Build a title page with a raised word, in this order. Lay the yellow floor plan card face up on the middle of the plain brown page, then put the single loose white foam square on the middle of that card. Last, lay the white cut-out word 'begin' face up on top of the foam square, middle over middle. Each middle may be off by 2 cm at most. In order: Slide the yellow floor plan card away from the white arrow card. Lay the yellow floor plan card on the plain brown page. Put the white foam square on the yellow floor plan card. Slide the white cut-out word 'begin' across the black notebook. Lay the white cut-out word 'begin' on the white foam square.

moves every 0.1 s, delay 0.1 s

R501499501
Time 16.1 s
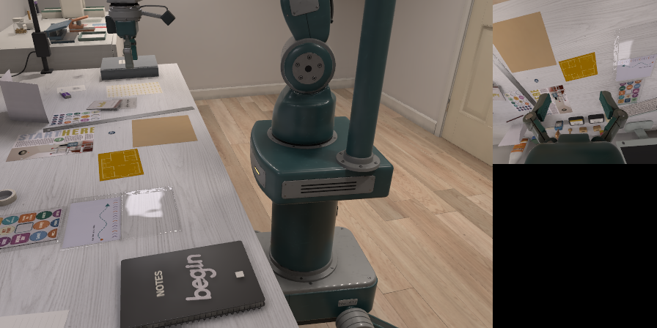C527 R436554482500600501514501401070

B497500500
B488501500
R501498500 B475502500
B462502500
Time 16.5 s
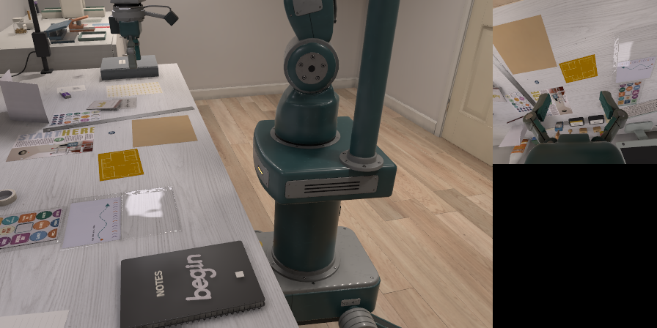C527 R439555482501600501514501401070

B453503500
B445503499
B440503499
B437504500
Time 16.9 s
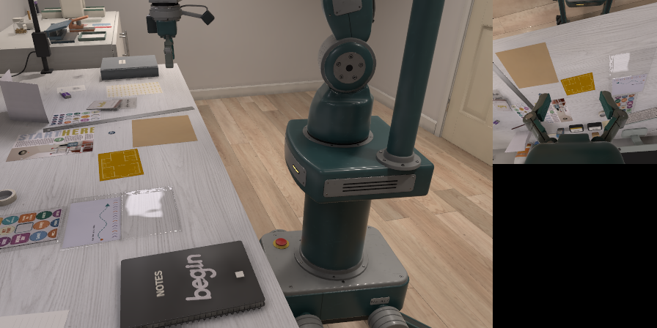C527 R461554484500600501514501401070

B437504500
B439504499
B444503499
B451502500
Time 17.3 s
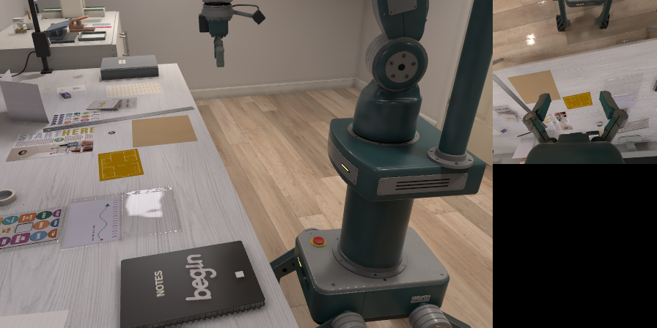C527 R489554486500600501514501401070

B460502500
B470502500
B483501500
hold
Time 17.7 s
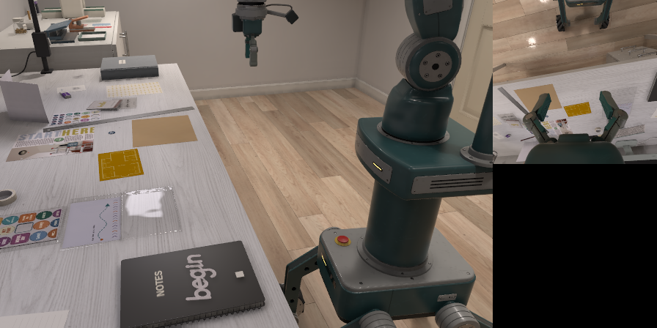C527 R505554488500600501514501401070

hold
R489504500502496502460 B500500500
R478509498504491504460
R474512497505487506460
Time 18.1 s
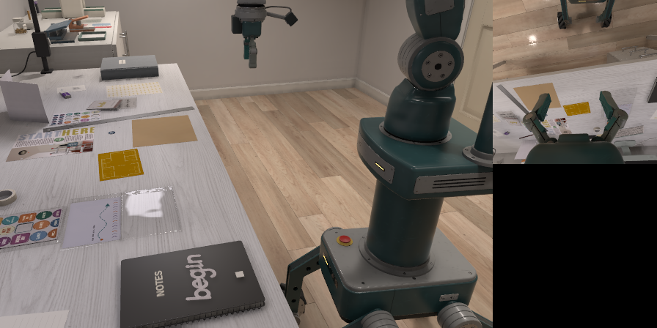C527 R502556488498600503518503402068

R474512497505486508460
R474511497505485508460
R474511497506485508468
R473511497506485508500
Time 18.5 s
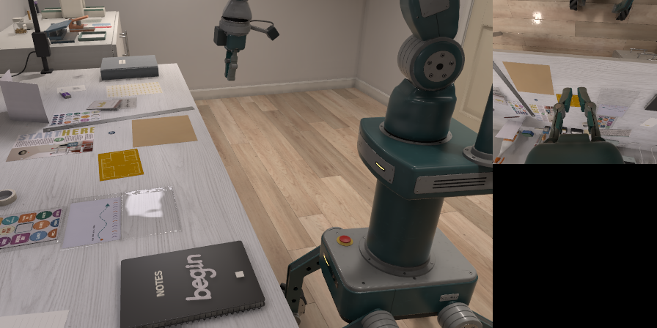C527 R490562486487599509538513408004

R473511497506485508500
R472512497506485509500
R472512497505485509500
R473511497505485508500
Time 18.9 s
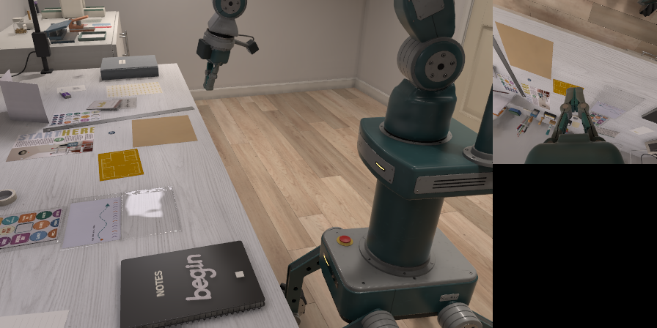C527 R476568484471595513557528423000

R473511497505485508500
R472511497505485509500
R472512497505484509500
R472511497505484509500
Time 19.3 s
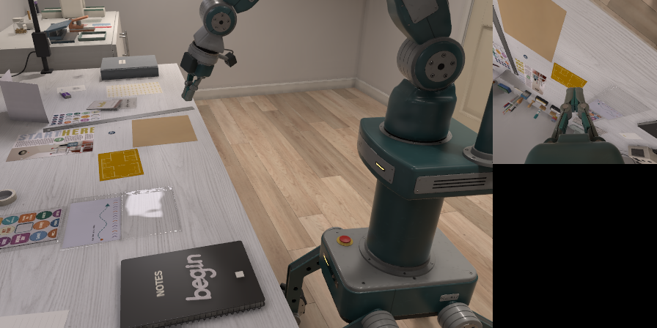C527 R464573482459590512568539438000

R472512497505485509500
R471512497505486509500
R471512497505485509500
R472511497505485509500
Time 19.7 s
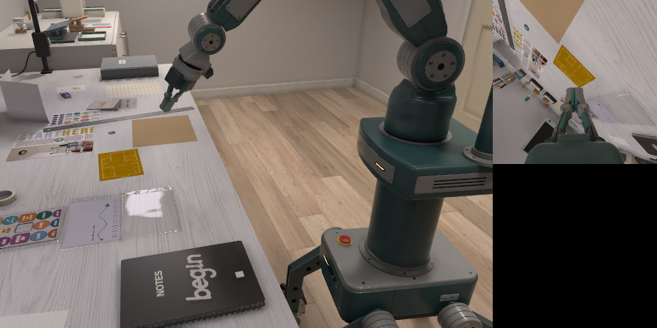C527 R451580480445584507574552458000

R471511497505485510500
R471511497505486510500
R471511497504486510500
R472511497504486510500
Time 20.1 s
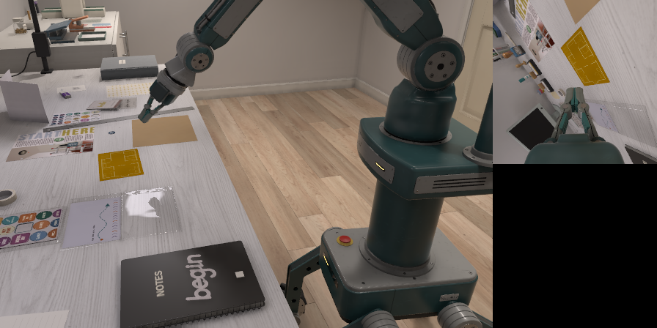C527 R438586478434575500573565479000

R472511498504486510500
R472512498505485511500
R473514497505486511500
R474515497504486511500
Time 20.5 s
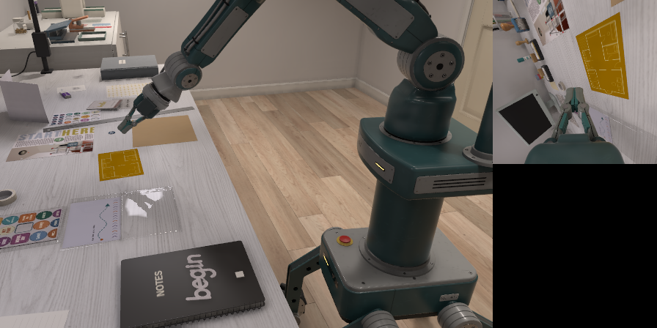C527 R426592476425565489565576499000

R476516498504487511500
R482518499503490508500
R489517499502493505500
R496509500501496503500
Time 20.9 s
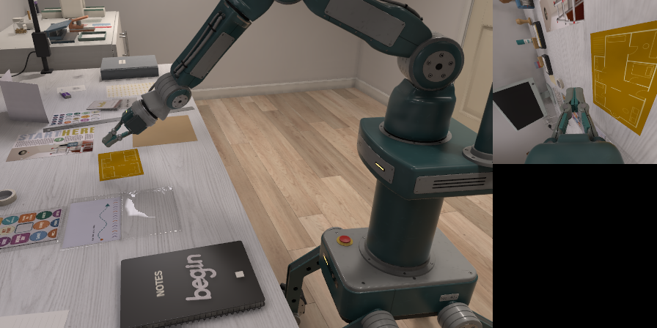C527 R416600474420556478554583514000

R500501501
hold
R501499501
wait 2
R501497501
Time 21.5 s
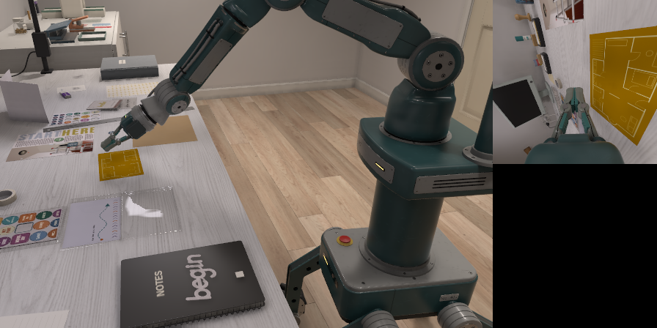C527 R416602474420555477553584515000

hold
hold
R501498500
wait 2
R498509500
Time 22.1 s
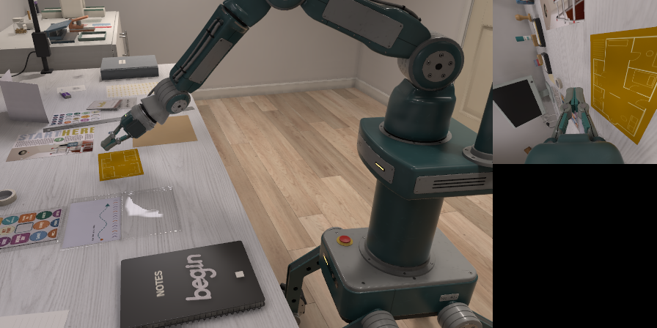C527 R416602475420555477553584515000

R496519500
R497520501
R499516501
R500512501
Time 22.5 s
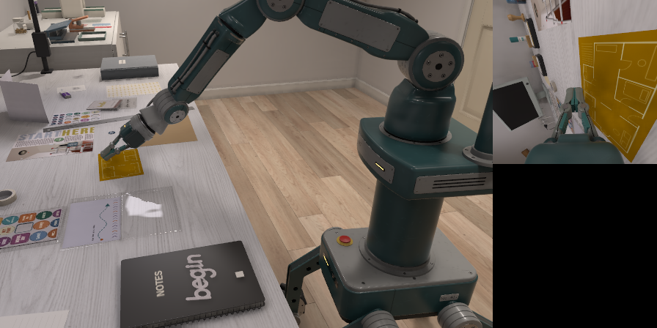C527 R414609475420555477553584515000

R501508500
R501504500
hold
hold
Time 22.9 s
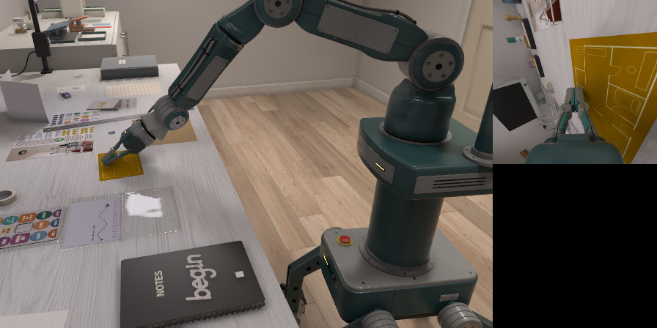C527 R414612475419554477552584515000

R507502501
R516504504
R526505507
R532505508
R534506508
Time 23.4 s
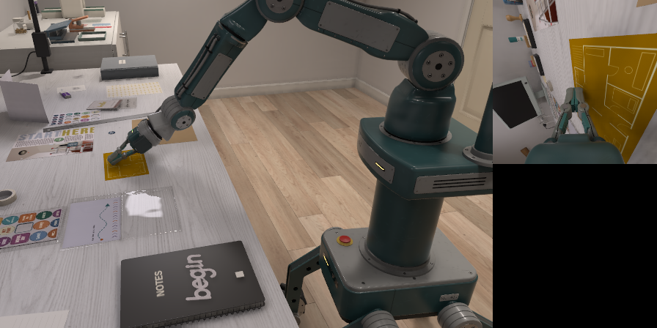C527 R419612476419553477551585515000

R534506508
R534505508
R535505509
R535505509
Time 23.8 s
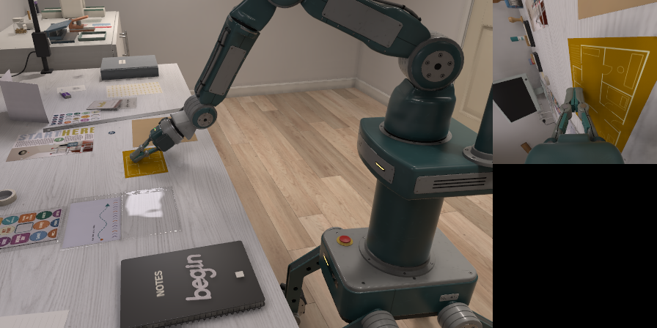C527 R432612479418553476551585515000

R535505508
R535506508
R535506508
R535506508
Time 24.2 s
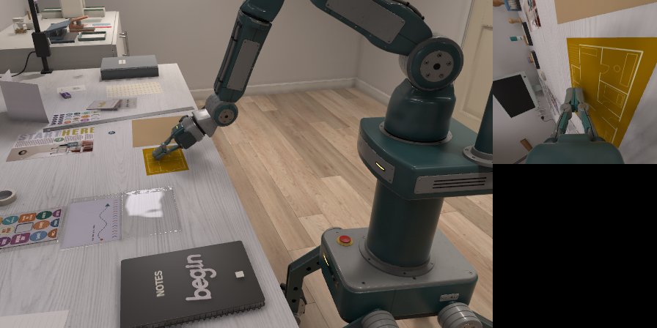C527 R447612483418553476551585515000

R535506508501501498500
R536506508
R537507508
R538509508
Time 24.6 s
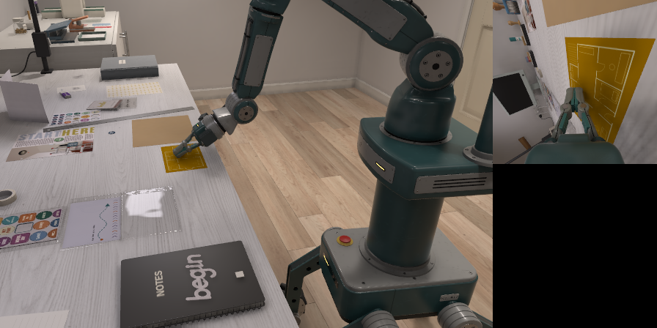C527 R458613486419554478552584516000

R538511508
R534511507
R528510506
R521508504
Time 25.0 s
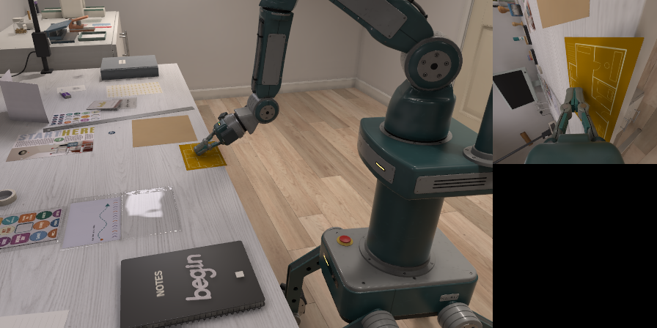C527 R471613490417551477549586515000

R514508502
hold
hold
R503499500
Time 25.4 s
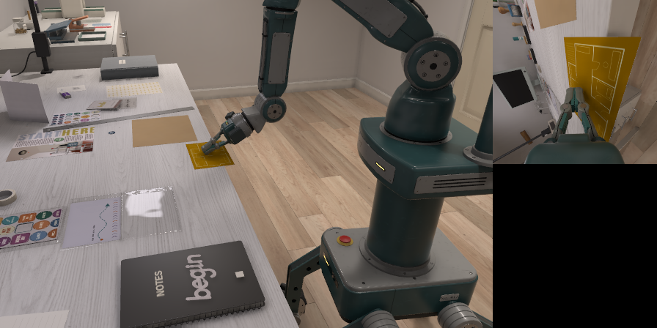C527 R474613491418552477550585515000

R502491500
R509486502500499498500
R519487505500499499520
R528492508500499500500
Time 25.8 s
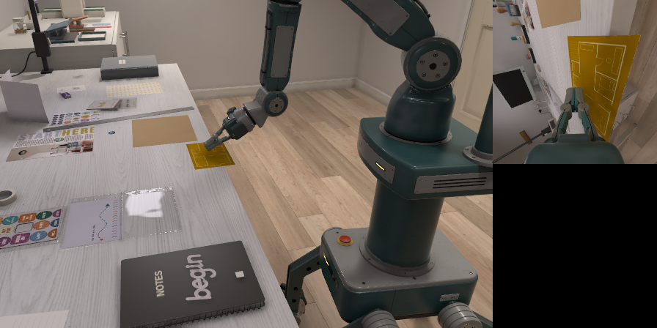C527 R477610491420555477552584515000

R532495509500499500500
R529497507500499500500
R522497505
R512498503500499500500
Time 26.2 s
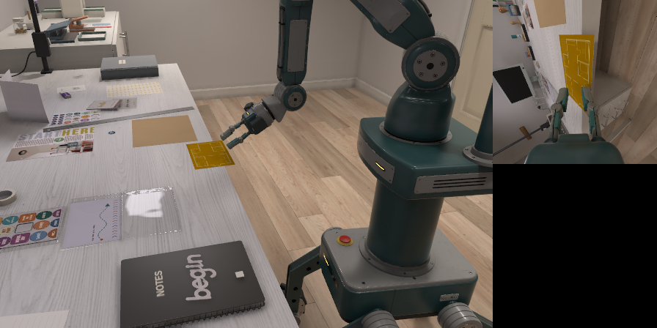C527 R490608495420555476552584516020

hold
hold
hold
R499509499
R497518498
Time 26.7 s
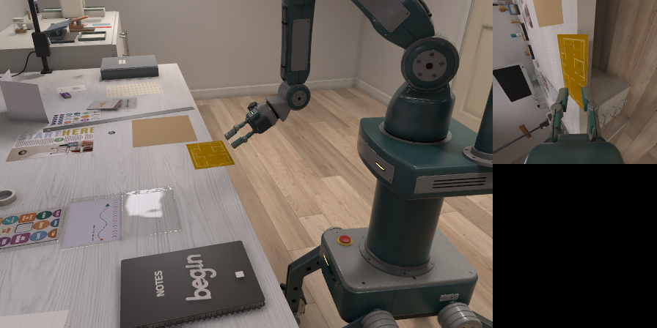C527 R491608495420555475552584516020

R497514498
R497506499
R491501498
R487499496
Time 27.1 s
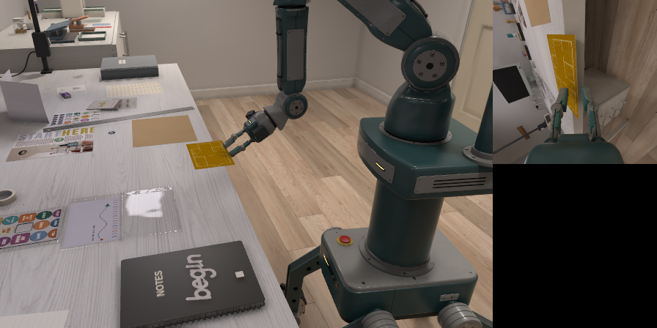C527 R490614495420555475552584516020

R491498496
R497497499
R500493500
R500487500
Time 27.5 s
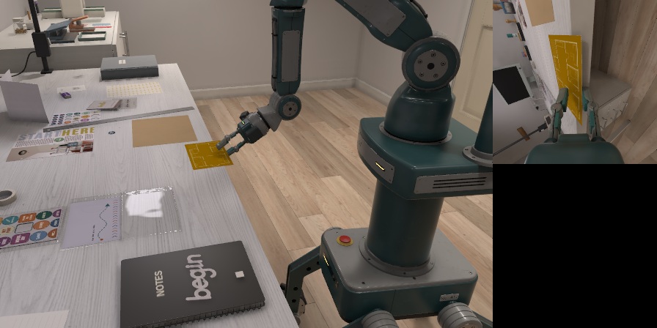C527 R485614493420555475552584516020

R499481499
R497478498
R495478498
R494480498
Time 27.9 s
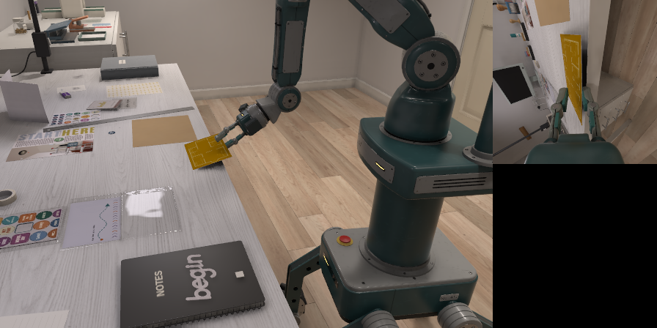C527 R485607493420555475552584516020

R496488499
R499495500
hold
R501498500500500500480
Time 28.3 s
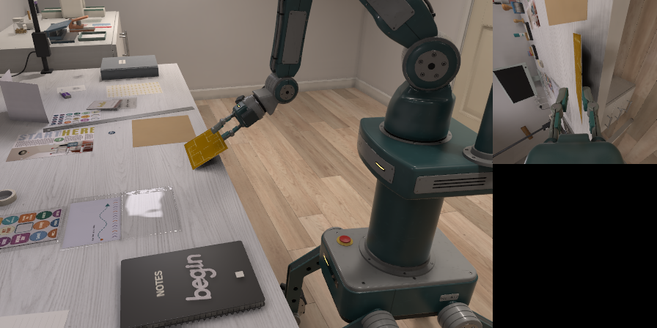C527 R483602493420555475552584517020

hold
hold
hold
hold
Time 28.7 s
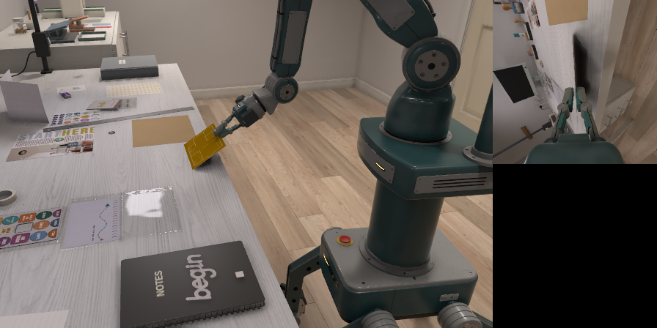C527 R483602492420555475552583517000

hold
R494487508
R486475517
R476477528
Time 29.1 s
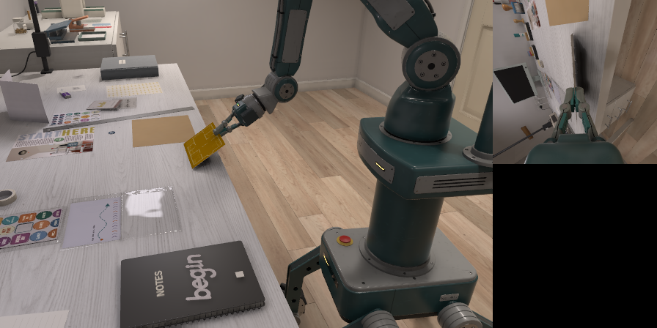C527 R482600494420555475552584516000

R468486536499500500500
R465493540499501501500
R465497541
R466501541500501500500
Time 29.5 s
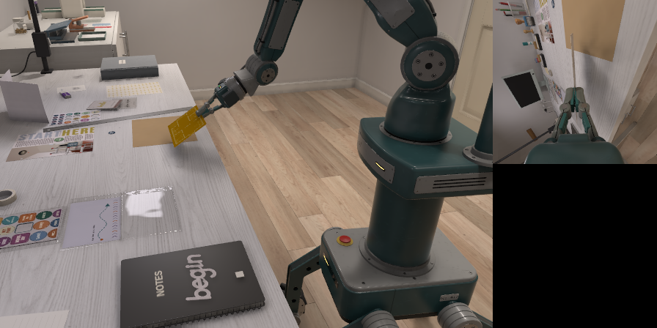C527 R468594508420555475552584516000

R466503542
R468507539
R471511534
R478512526
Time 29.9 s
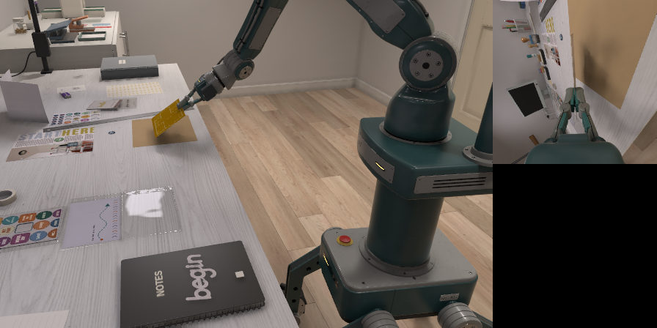C527 R453596526420555476553584516000

R485510517500501500500
R493505507
hold
R501498500
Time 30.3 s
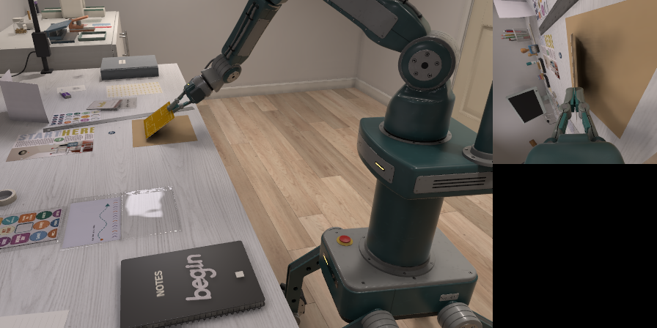C527 R445601534420555477553583515000

hold
hold
R502500499
R503502500500500501510
R503501500500500501508
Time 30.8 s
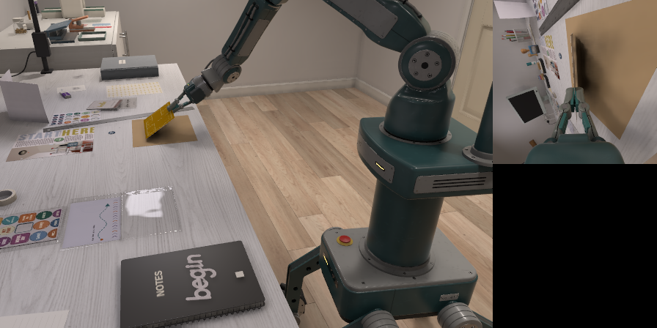C527 R445601535420555477553584515000

hold
hold
R501499500
R504504500
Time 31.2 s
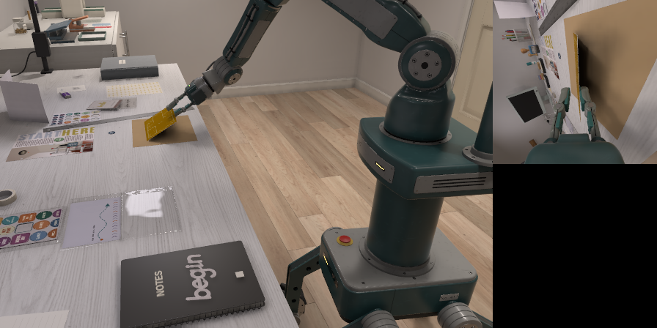C527 R446602535419554477552584515014

R506510501
R507514501
R506515501
R505511501
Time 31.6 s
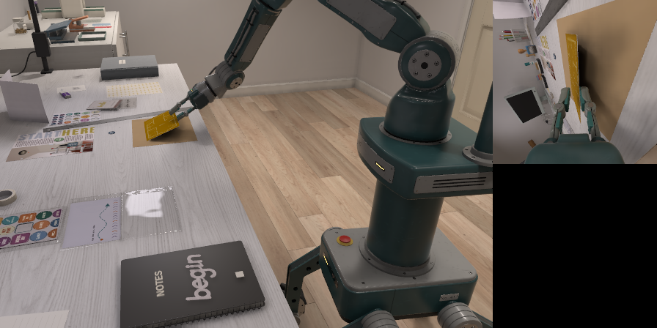C527 R448606535419554477552584515014

R504507500
R507502501
R511499502
R514494503
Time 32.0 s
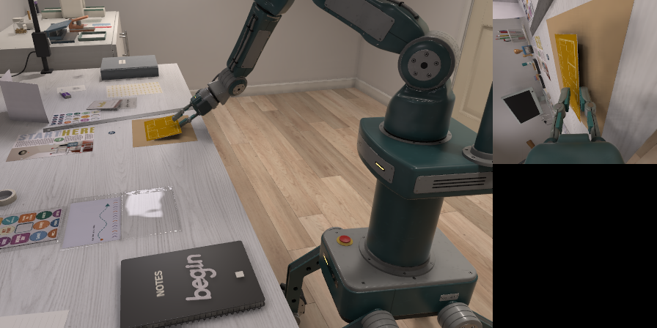C527 R450610536419554476552584515014

R513489503
R510478502
R506471501
R503479500
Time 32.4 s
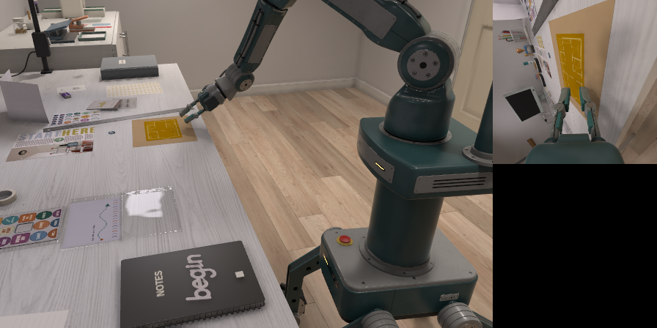C527 R455606537419554477552584515014

hold
hold
hold
hold
hold
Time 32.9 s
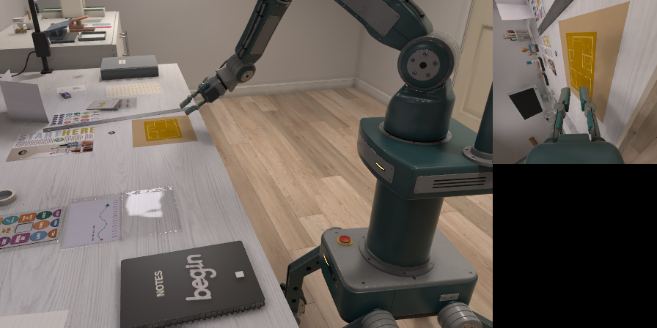C527 R455601537419554477552584515014

R501498499
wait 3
R506494482501500496510
R510491465502501492500
R512492454503502489500
R514496448504502487500
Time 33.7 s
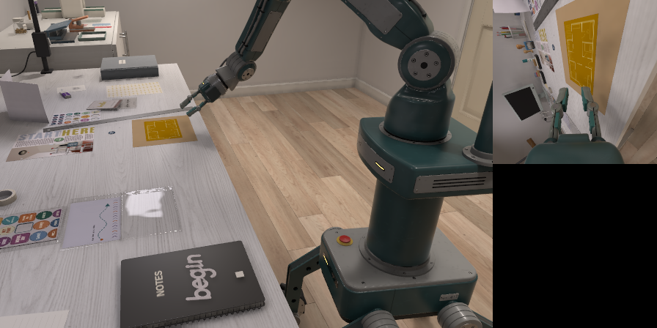C527 R457599530423559478557581516024

R515497445506502486500
R515499446507502486500
R514499447507501487500
R515499446507500487500
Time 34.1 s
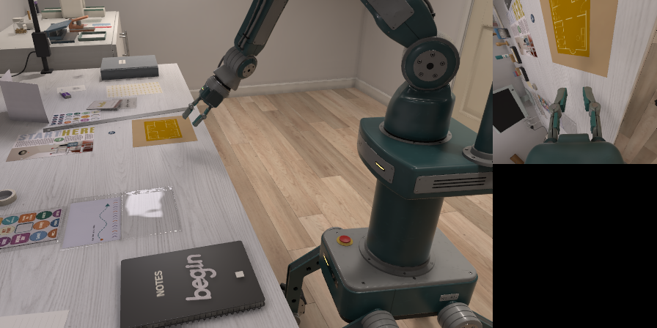C527 R464598507435575486572566520024

R515499447508500488500
R515500449509499489500
R512500456508499492500
R510500465506499494500
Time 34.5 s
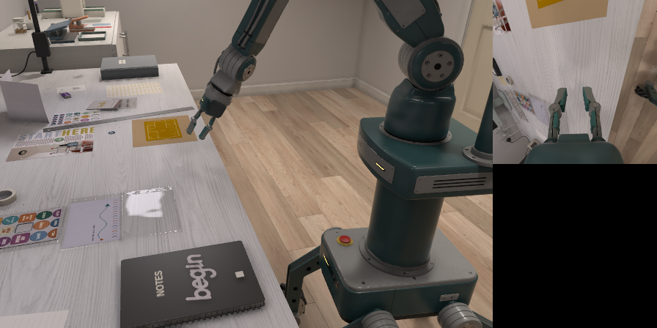C527 R470598482451587498583548528024

R510500470505499495500
R511500465506499494500
R513500456508499492500
R514500449509499492500
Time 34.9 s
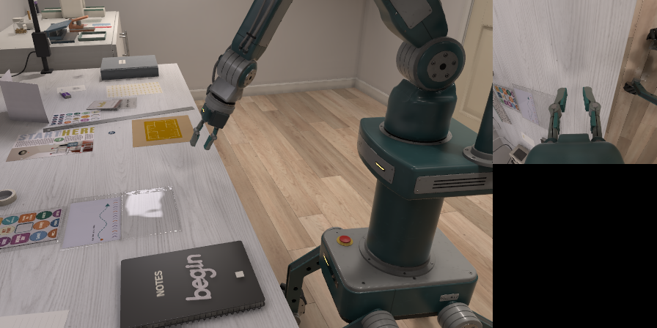C527 R474598469457590505586540532024

R514499447509499493500
R515499448509499494500
R515500449510500494500
R514499448510501495500
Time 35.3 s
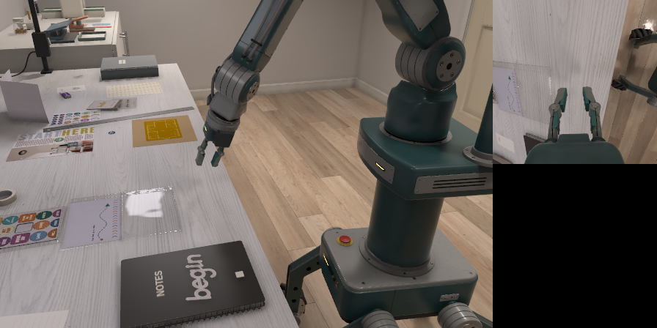C527 R480599446466592518589525538024

R513499448509501496500
R514499448508501496500
R514499449508502496500
R514499448507503497500
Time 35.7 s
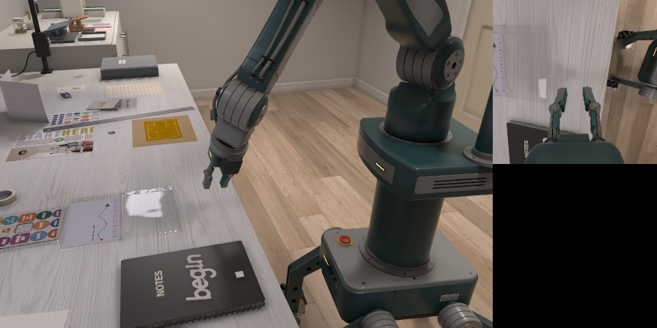C527 R487599423473591532591514539024

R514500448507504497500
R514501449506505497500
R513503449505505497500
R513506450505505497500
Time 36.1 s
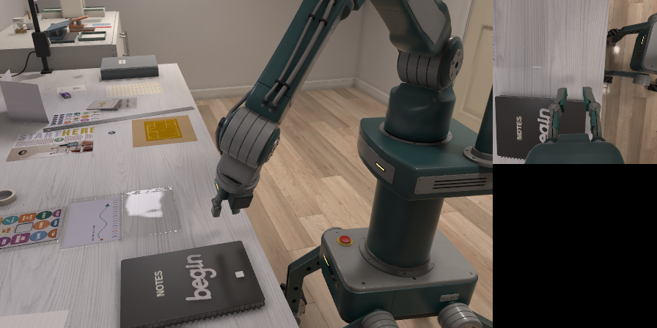C527 R494599396480587544594505533024

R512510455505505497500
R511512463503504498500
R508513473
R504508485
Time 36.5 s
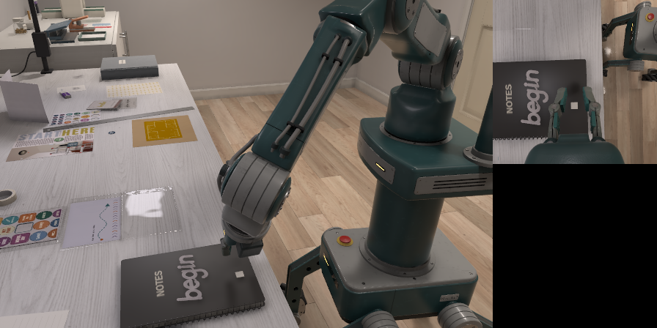C527 R498603379486585550596500528024

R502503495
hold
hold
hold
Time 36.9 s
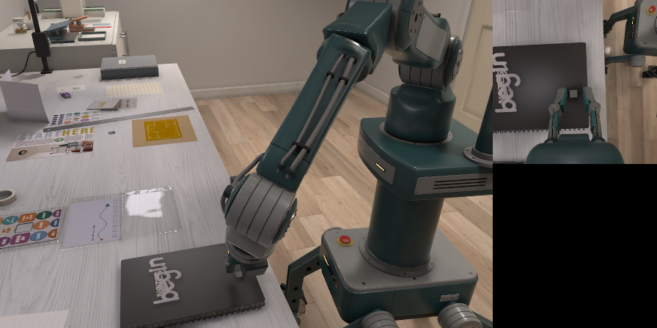C527 R500606375486585550596500527024

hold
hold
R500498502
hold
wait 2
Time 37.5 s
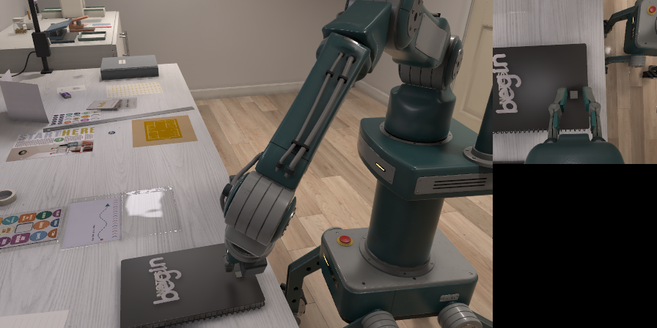C527 R499606375486585550596500527024

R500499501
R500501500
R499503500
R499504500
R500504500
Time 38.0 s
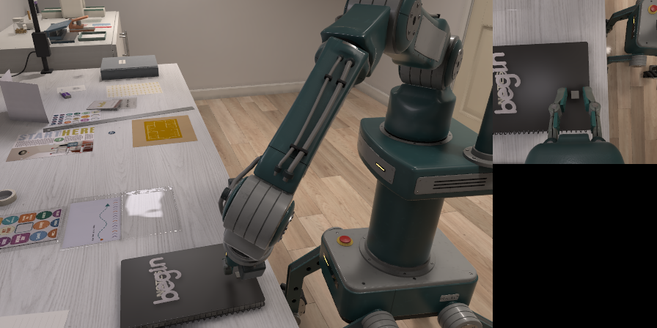C527 R499608375486585550596500527024

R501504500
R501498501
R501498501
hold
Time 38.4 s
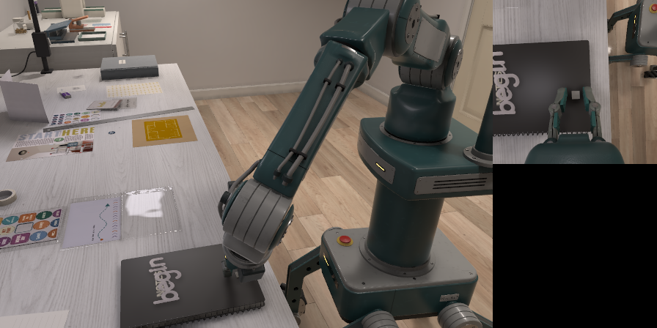C527 R499608375486585550596500527024

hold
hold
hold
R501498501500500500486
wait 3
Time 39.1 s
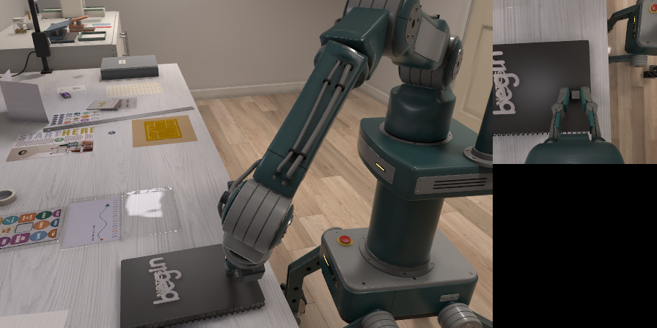C527 R499608374486585550596500527012

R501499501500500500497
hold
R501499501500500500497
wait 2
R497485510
